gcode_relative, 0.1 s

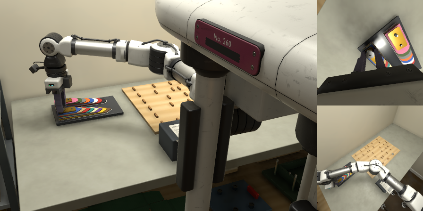R 790 317 58, -1 -1 -100, 89 -46 0, 25. Base. Camera -343 438 620, 82 -35 -45, -39 -92 1

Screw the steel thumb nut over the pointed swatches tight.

G91 G1 X0.0 Y0.0 Z0.0 A0.1 B-0.1 C-11.2 S14.5
